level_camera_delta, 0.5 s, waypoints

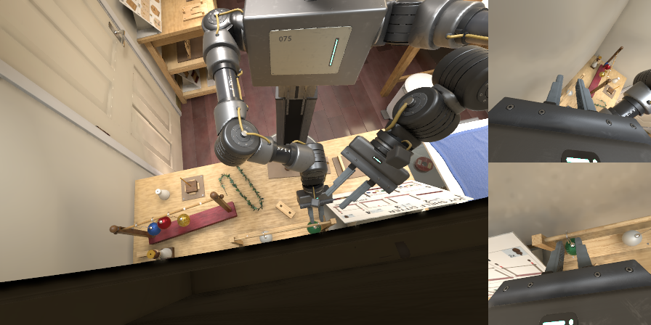R 142 872 125, 11 75 -66, -99 0 -17, 22. L 129 494 114, -63 58 -52, -64 0 77, 26. Base. Camera 1104, -13 92 38, 99 14 0

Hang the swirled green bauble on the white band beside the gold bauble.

R500500500500500500478 L500500500 B500500500
